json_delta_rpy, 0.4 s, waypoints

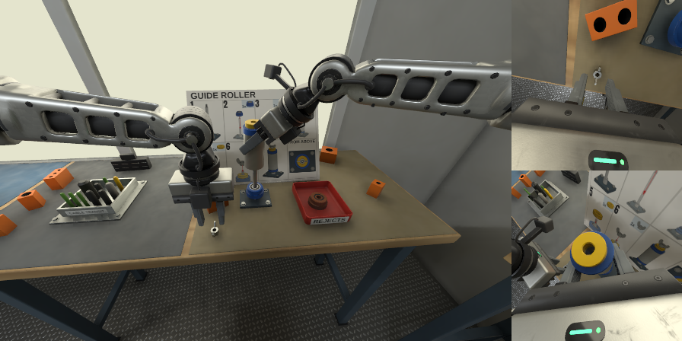R 505 9 981, 35 62 -71, 87 -50 0, 50. L 386 100 853, 0 0 -100, 9 -100 0, 34. Base. Head 0 34. Camera 129 0 1158, 83 0 -56, 0 -100 0

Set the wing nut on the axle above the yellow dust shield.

{"right": {"position": {"x": 0.3, "y": -1.2, "z": -44.6}, "rotation": {"roll": 0.1, "pitch": -0.1, "yaw": -0.1}, "grip": 0.36}, "left": {"position": {"x": 0.0, "y": -0.2, "z": 0.3}, "rotation": {"roll": -0.1, "pitch": -0.1, "yaw": -0.2}}, "base": {"forward": -0.2, "left": 0.0, "turn_left": 0.0}, "head": {"pan": 0.0, "tilt": 0.1}}
